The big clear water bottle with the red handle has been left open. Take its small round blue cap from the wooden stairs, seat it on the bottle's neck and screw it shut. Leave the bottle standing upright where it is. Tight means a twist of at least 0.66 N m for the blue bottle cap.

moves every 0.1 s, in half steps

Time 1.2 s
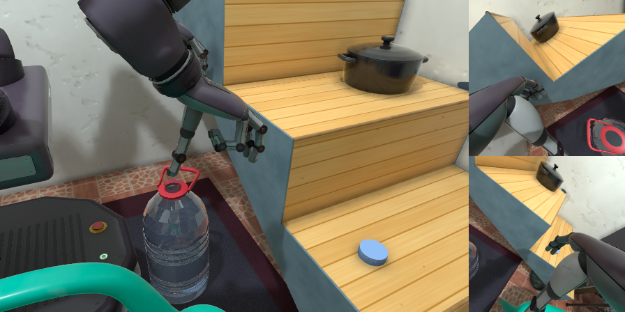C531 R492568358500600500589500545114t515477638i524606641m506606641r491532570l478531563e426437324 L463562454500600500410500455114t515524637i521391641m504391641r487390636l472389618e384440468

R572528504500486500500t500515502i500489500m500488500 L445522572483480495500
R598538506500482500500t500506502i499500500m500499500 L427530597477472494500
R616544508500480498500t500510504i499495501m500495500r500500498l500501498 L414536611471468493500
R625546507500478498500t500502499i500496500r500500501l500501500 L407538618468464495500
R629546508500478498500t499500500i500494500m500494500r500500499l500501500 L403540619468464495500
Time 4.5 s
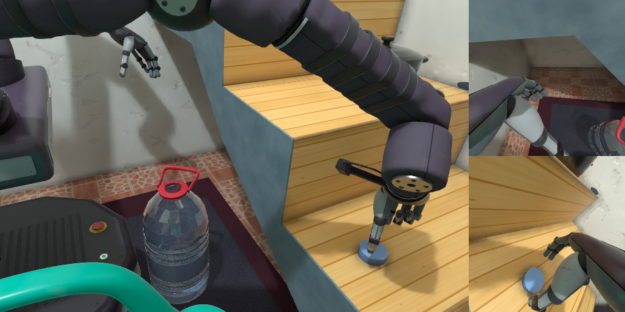C531 R571609363500600500556500583078t515495640i523588640m506588640r492532571l478531562e484505345 L425577501520590461442479421114t515524637i521391641m504391641r487390636l472389618e360444486

R505562495t500504500i500495500m500495500
R501562494t500505500i500495500m500495500
R500554498i500495500m500495500
R498536498t500504500i500495500m500495500
Rt500504500i500495500m500495500
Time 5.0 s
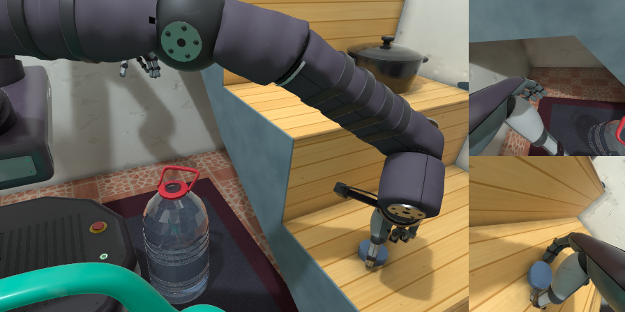C531 R571620363500600500555500583065t515501640i523580640m506581640r492532571l478531562e485516346 L425577501520590461442479421114t515524637i521391641m504391641r487390636l472389618e360444486

Ri500496500m500495500
Rt500503500i500496500m500495500
Rt500504500i500496500m500495500
Rt500504500i500496500m500495500
Rt500504500i500496500m500495500
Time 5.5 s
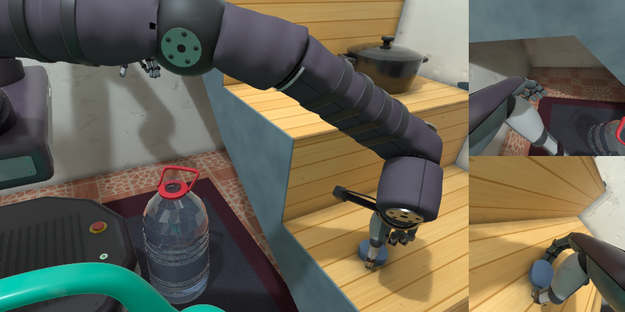C531 R571621363500600500555500583052t515506640i523573640m506573640r492532571l478531562e485517345 L425577501520590461442479421114t515524637i521391641m504391641r487390636l472389618e360444486

Rt500504500i500496500m500495500
Rt500499500i500496500m500501500
Rt500506500i500499500m500498499r500500499
R498496500t500513499i500497499m500496498r500500496l500501497
R488476498t501518498i499494498m500492498l500500497
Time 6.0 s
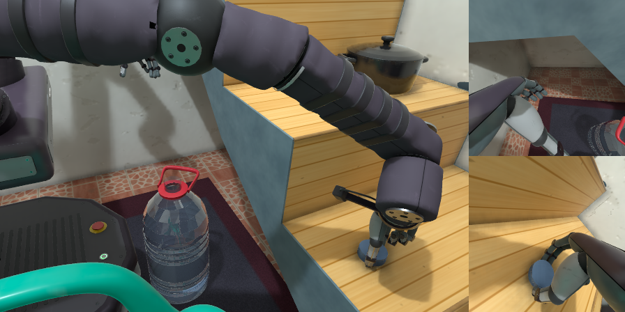C531 R571620363500600500555500583048t515509640i524572640m506571640r492532568l478532561e485517345 L425577501520590461442479421114t515524637i521391641m504391641r487390636l472389618e360444486

R473452493i499493498r500500496l500500497
R440434486500490498500t501516498i499491498m500490497r500500496l500501497
R408434478500478500500l500501497
R380446476500468500500r500501497l500501497
R364460475500464500500r500501497l500501497e464386451
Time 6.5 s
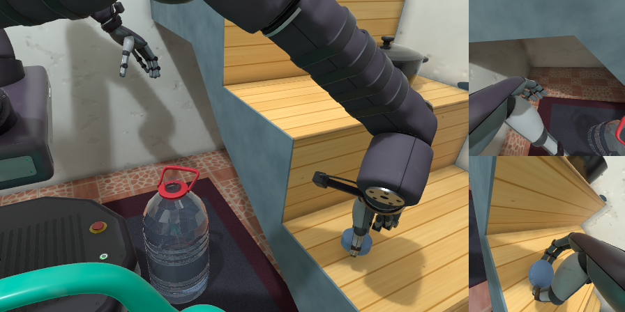C531 R557610359501600500546500589047t515509640i524571640m506571640r492533563l478533556e482497339 L425577501520590461442479421114t515524637i521391641m504391641r487390636l472389618e360444486

R354474475500462500500
R351484479500462502500m500491498r500501497l500501497
R348494485500462502500
R348498497500460502500
R351502515500460502500r499502498l499501499
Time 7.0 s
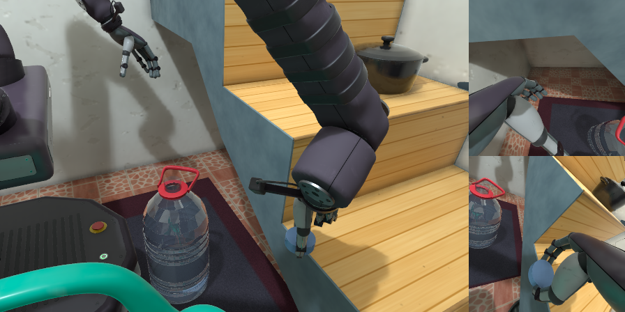C531 R529607356501600500522500598047t515509640i524571640m506571641r491534559l478534553e474480330 L425577501520590461442479421114t515524637i521391641m504391641r487390636l472389618e360444486

R356504535500460502500
R363508556500462502500
R372510574502462502500
R383514592502462502500
R395514604500460502500e504488547
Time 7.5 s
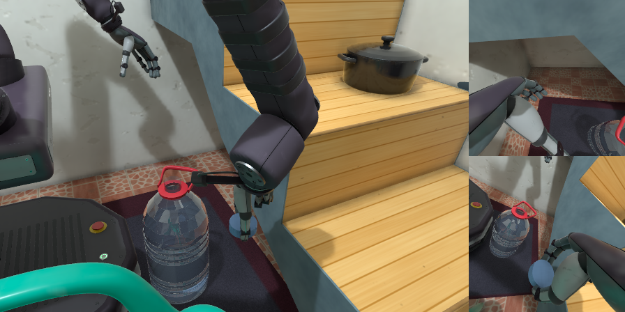C531 R504608369500600500496500600047t515509640i524571640m506571641r491536558l477535552e470473329 L425577501520590461442479421114t515524637i521391641m504391641r487390636l472389618e360444486

R404516614500460500500e510494561
R409518617500462500500
R413518619500462500500
R415518619500462500500
R415518621500462500500
